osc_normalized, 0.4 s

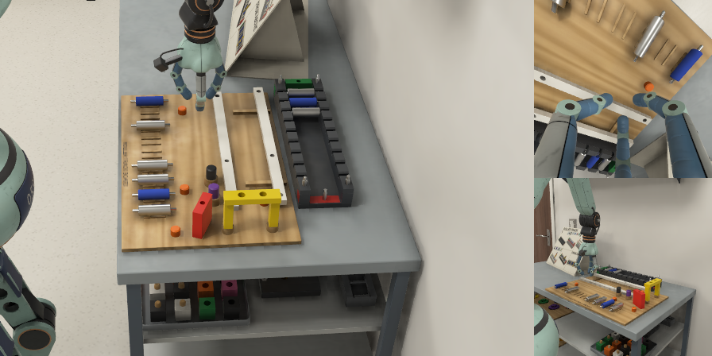R 432 192 942, 1 7 -100, -1 100 7, 34, tips 0 -25 147, 21 12 147, -21 12 146. Base. Camera 340 -1303 1951, 13 77 -63, 99 -11 6

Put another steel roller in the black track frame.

[-0.507, -0.016, -0.106, -0.093, -0.005, 0.013, 0.53, 0.000, 0.000, 0.000, 0.000, 0.000, 0.000, 0.000, 0.000, 0.000, 0.000, 0.000, 0.000]
